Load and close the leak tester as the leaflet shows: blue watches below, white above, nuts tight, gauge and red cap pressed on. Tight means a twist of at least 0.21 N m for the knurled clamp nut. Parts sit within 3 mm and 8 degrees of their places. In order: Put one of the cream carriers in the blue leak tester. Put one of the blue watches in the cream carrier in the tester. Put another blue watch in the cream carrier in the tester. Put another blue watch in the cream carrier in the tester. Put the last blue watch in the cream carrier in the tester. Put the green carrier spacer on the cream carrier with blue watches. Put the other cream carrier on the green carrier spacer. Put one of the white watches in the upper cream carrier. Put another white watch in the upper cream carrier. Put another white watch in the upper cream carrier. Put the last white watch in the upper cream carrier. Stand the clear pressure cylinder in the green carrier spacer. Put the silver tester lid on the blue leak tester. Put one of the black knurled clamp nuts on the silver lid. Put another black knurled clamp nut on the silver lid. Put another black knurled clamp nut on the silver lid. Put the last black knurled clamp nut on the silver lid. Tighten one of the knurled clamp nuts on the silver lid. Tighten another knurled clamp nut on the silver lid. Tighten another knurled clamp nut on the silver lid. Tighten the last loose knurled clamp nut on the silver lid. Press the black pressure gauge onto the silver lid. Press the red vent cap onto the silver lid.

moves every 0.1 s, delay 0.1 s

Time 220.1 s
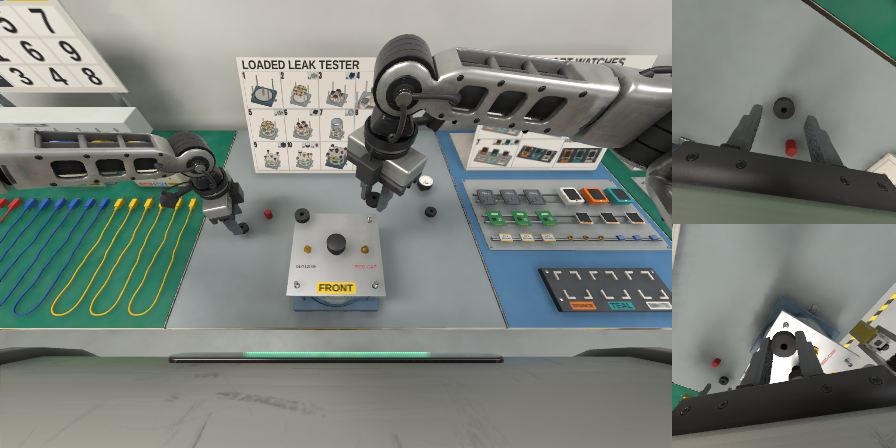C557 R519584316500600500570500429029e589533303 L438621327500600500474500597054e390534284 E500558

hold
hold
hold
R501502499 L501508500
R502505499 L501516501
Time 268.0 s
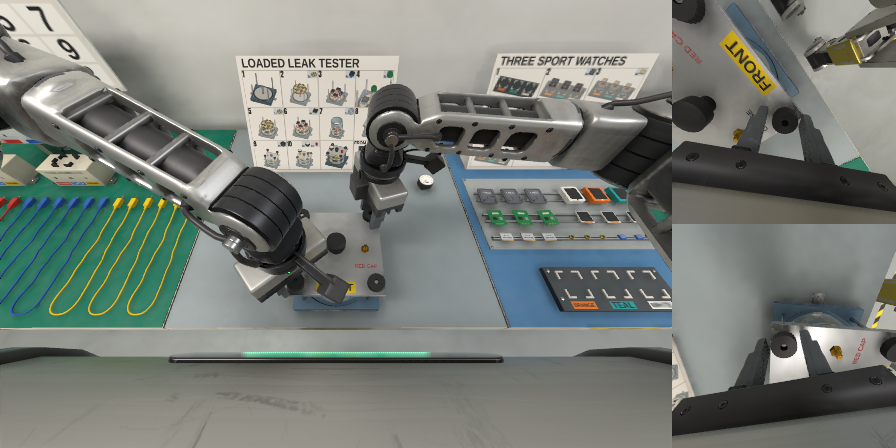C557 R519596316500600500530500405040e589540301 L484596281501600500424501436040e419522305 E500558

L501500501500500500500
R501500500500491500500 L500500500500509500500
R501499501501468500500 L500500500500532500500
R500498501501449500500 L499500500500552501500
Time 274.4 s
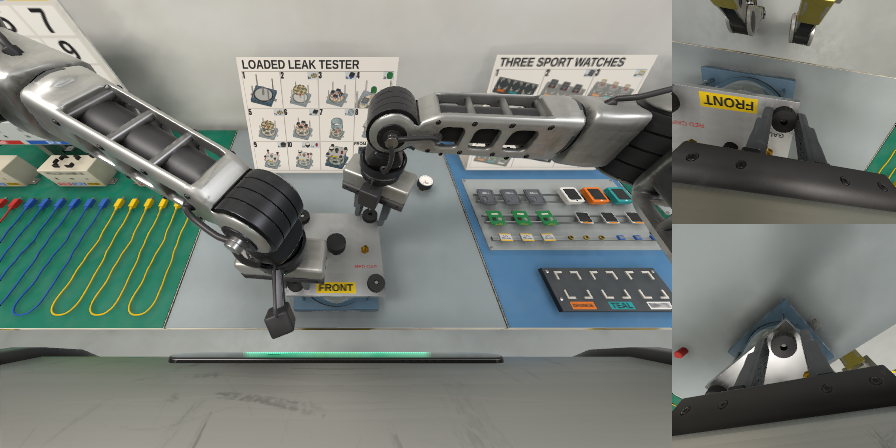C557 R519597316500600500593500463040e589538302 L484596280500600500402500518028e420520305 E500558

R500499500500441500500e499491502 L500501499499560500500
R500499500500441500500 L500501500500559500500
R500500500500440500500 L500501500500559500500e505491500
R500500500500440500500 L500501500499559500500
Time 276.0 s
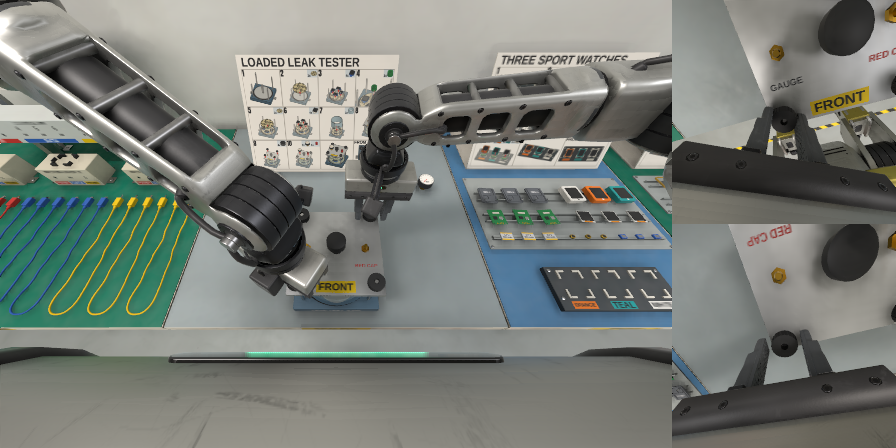C557 R519596316500600501400500493040e589528303 L484596280500600500580500441028e426504304 E500558

R500500501500441500500 L500501500499559500500
R500500500500450500500 L500500500500550500500
R500500500500473499500 L500500500500527500500
R500500500
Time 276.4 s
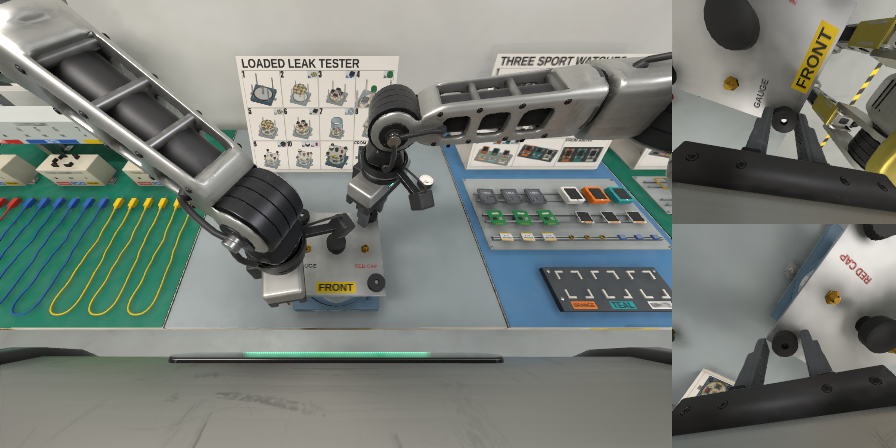C557 R519596316500600501439500421040e589527303 L484596280500600500509500400028e428502304 E500558

R500500500500499500500 L500500500500501500500
hold
hold
R500500500500501500477 L500500500500500500512
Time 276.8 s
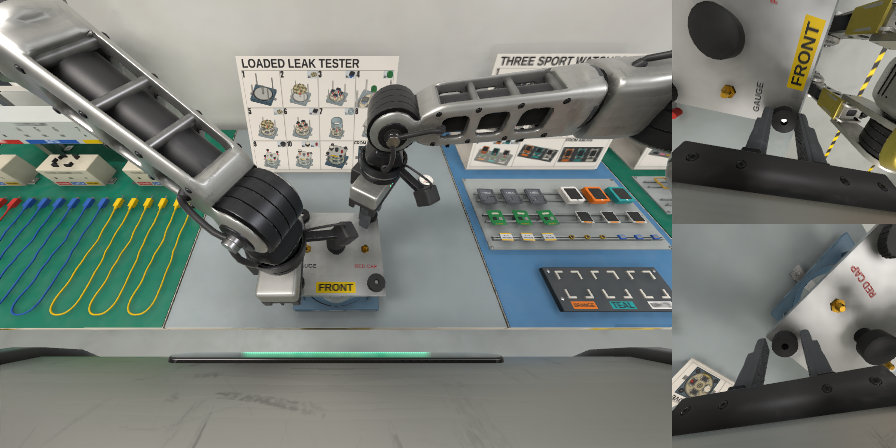C557 R519596316500600501445501416040e588527303 L484596280500600500502500400028e428502304 E500558

hold
R501500500500500500500
hold
R501500500500509500500 L500500500500491500500e502498499
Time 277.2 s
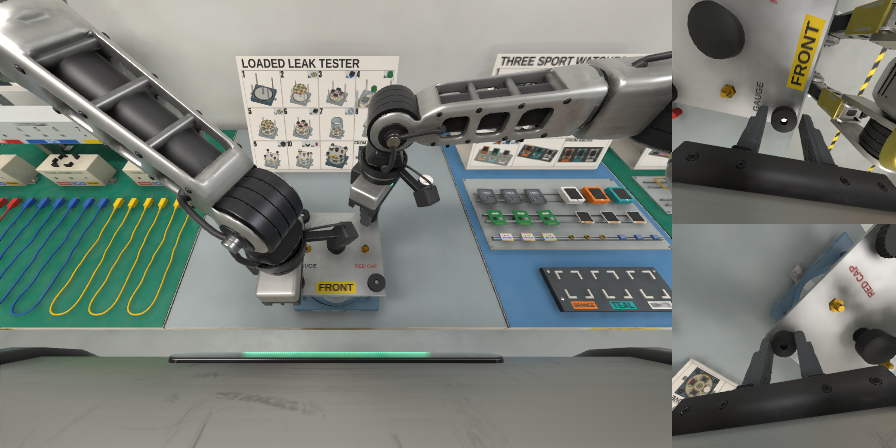C557 R519596316500600501445500417028e589527303 L484596280500600500502500400040e428502304 E500558

R501500501500532500500 L500500500500468500500
R501500501500552500500e500499500 L500500500500449500500
R501500501500559500500 L500500500500442500500
R501500500500560500500 L500500500500440500500e497506501
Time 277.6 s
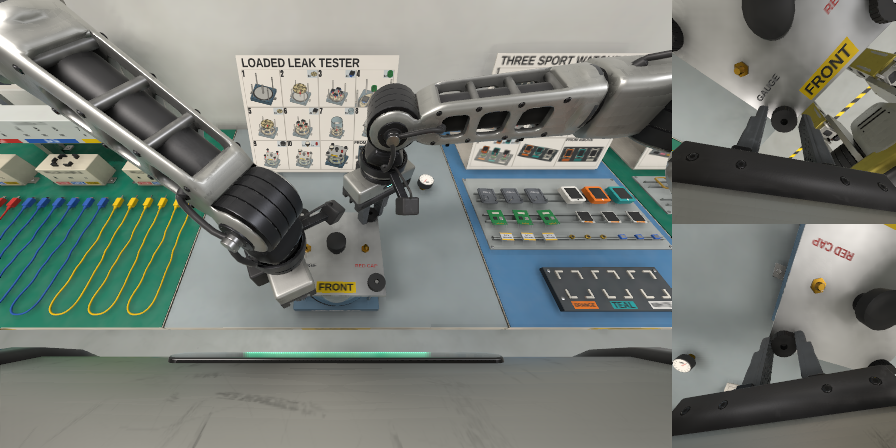C557 R519595316500600500410500457028e588527304 L484596280500600500553500415040e427503304 E500558

R501500500500560500500 L501500500500440500500
R501500501500560501500 L501501500500441500500
R501500501500560501500 L500501500500441500500e496507501
R501500501501560500500 L500500500501441500500
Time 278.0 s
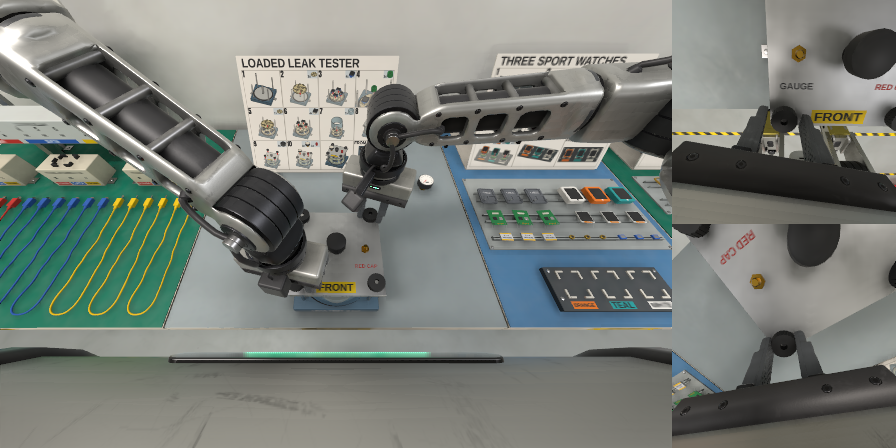C557 R519596316500600500410500544028e589529303 L484596280500600500599500489040e426507305 E500558

R501500501501560500500 L500500500501441500500
R501500501501560500500 L500500500500441500500e496507500
R501500501501560500500 L500500500500440500500
R501500501501560500500 L501500500500440500500
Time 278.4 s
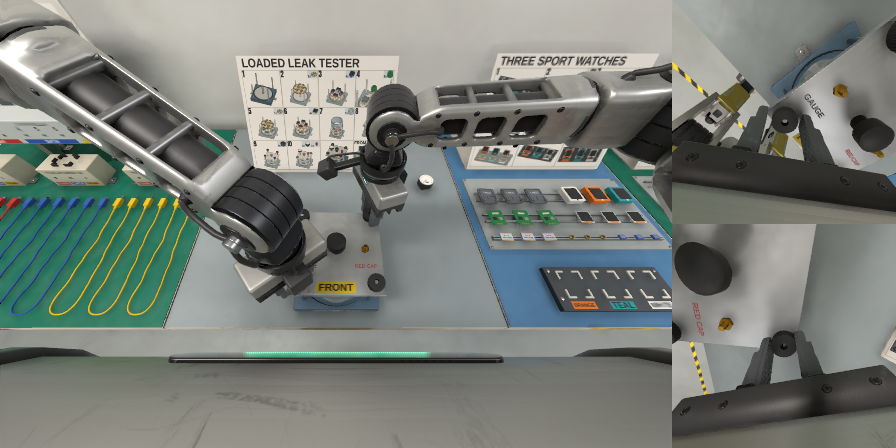C557 R519596316500600500479500598028e589531303 L484596280500600500570500571040e424509305 E500558

R501500501501560500500 L501500500500441500500e496507501
R501500501501559500500 L500500500500441500500
R501500501501559500500 L500500500501441500500
R501500501501560500500e501503499 L500500500501441500500e498507500
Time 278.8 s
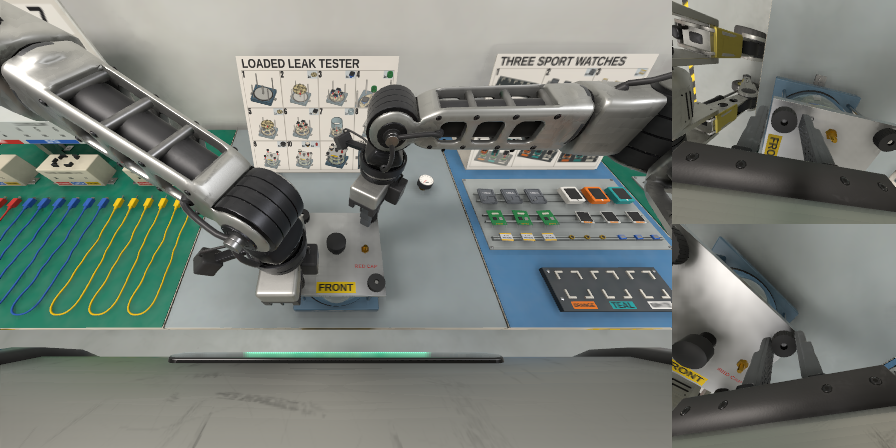C557 R519596316500600500563500578028e589534303 L484596280500600500488500599040e422513305 E500558

R501500501501560500500 L500500501500441500500
R501500501501559500500 L500500500500441500500
R501500501501559500500 L500500500500441500500e497507500
R501500501500559500500 L500500500500441500500
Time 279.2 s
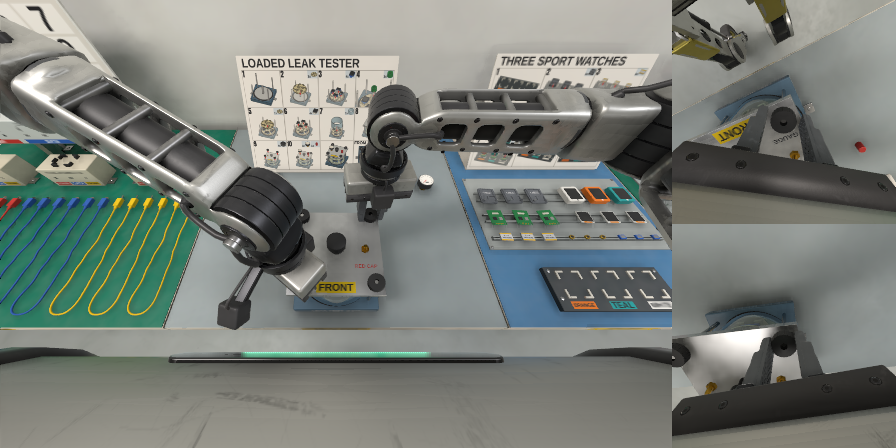C557 R519596316500600500600500499028e590536302 L484596280500600500415500553040e420517305 E500558

R501500501500560500500 L500500500500440501500
R501500501500560500500 L501500500500440501500e500509500
R501500501500559500500e499503500 L501500500501441500500
R501500500500550500512 L500500500501450500477
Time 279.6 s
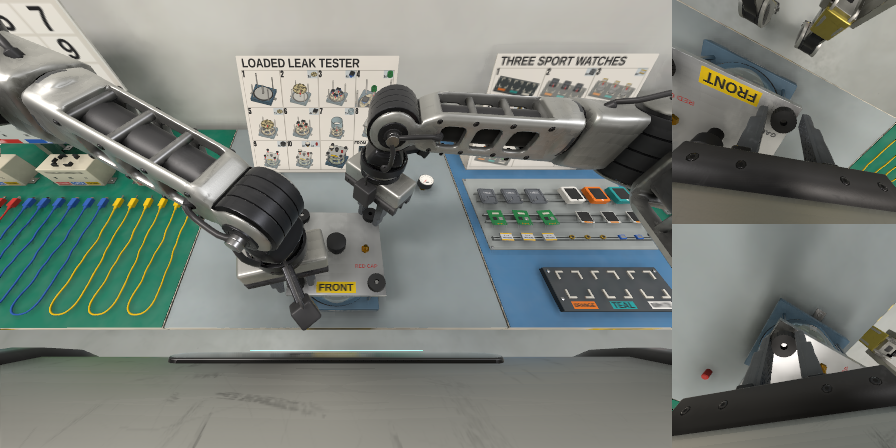C557 R519596316500600500561500421028e590539302 L484596280500600500406499466040e419520305 E500558

R501500500500527500500 L499500500500473500500
R500500500500508500500 L500501500
hold
R499500500500490500500 L500501500500509500500
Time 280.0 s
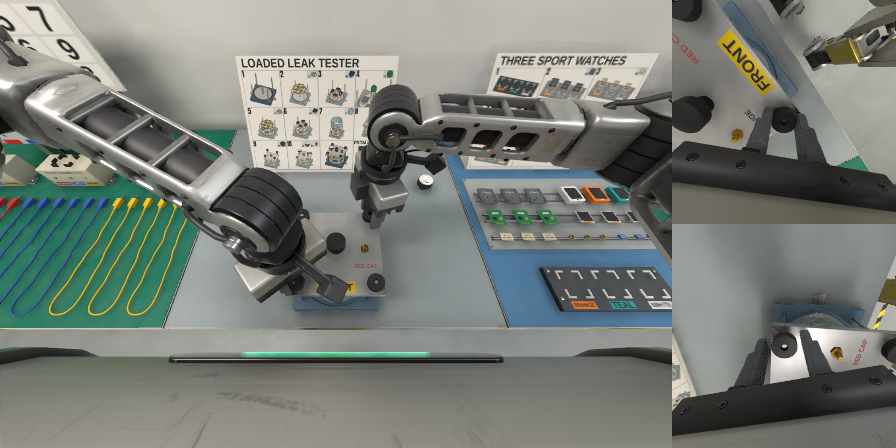C557 R519596316500600501530501404040e590540301 L484596280500600500424500436028e418523305 E500558

R500500500500467499500 L500501500500532500500
R500500500500449499500 L500501500499552500500e502490501
R500500500500442500500 L500501500499559500500
R500500500500441500500 L500501500500560500500
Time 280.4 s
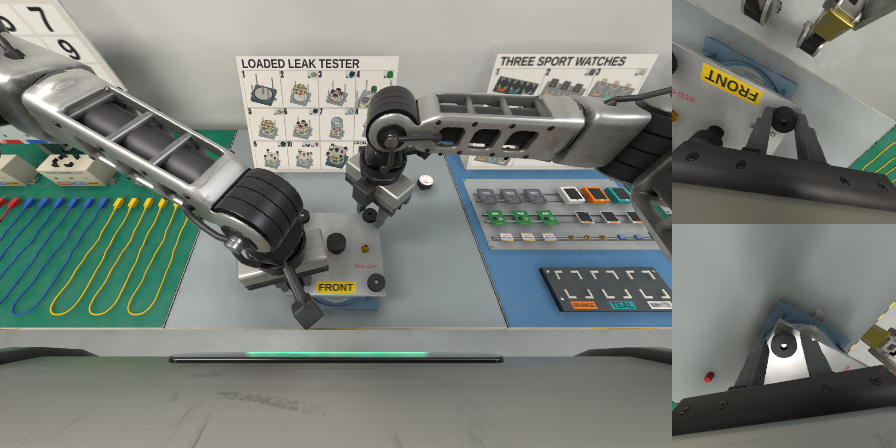C557 R519596316500600501575500434040e589539302 L484597280500600500401500485028e419521305 E500558

R500500500500440500500 L500501500500559500500
R500500500500440500500 L500501500500559500500e505489500
R500500500500441499500 L500501500500560500500
R500500500500441499500 L500501500500560501500
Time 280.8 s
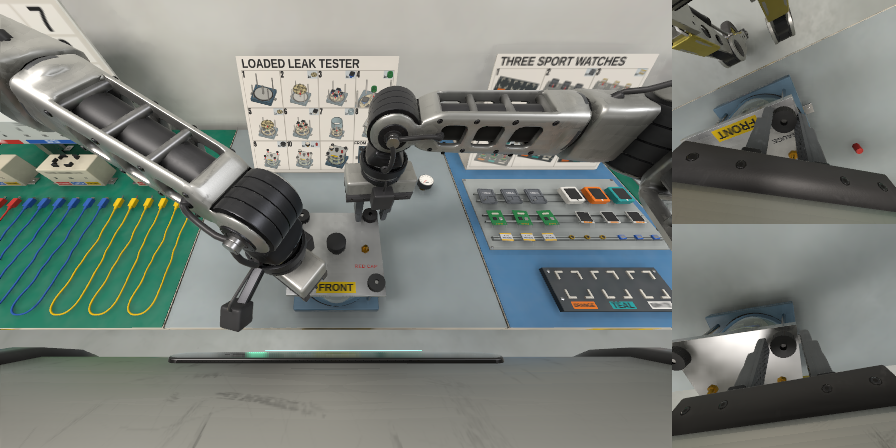C557 R519596316500600501598500518040e590536302 L484596281500600500426500568028e421516305 E500558

R500500500499441500500e500492501 L500501500500559501500
R500500500499441500500 L500501500499559500500
R500500501500441500500 L500501500499559500500e504489500
R500500500500441500500 L500501500500559501500
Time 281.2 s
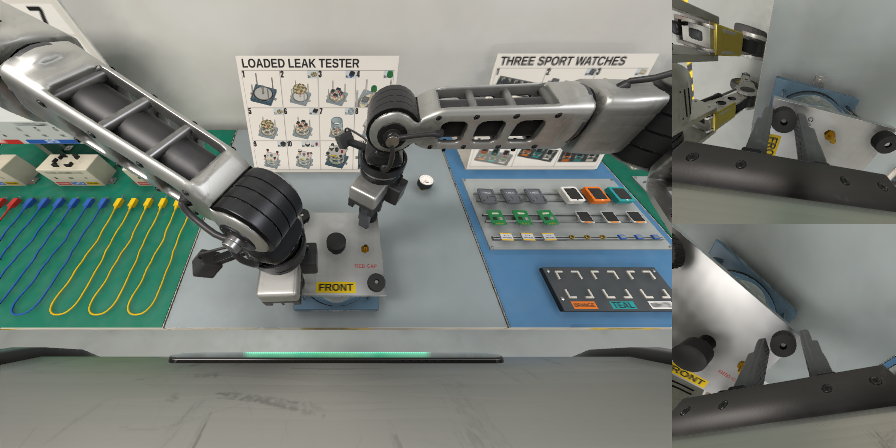C557 R519596316500600500547500588040e589533303 L484596281500600500507500600028e422513305 E500558

R500500500500441500500 L500501500500560501500
R500500500500440500500 L500501500499560500500
R500500500500440500500 L500501500499559500500e504492499
R500500500500441500500 L500501500499559500500
